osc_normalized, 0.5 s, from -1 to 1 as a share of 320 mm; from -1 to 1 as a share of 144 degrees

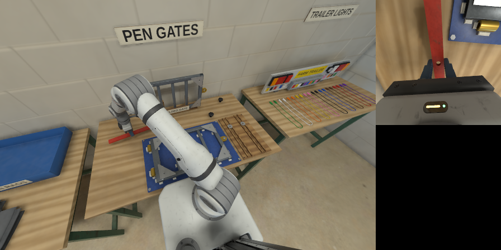R 593 336 76, 1 1 -100, -99 -16 -1, 28. Base. Camera -3 127 776, 60 -20 -78, -31 -95 0

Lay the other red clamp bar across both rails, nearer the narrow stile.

[-0.190, -0.370, 0.030, -0.001, 0.000, 0.166, 0.98, 0.000, 0.000, 0.000]
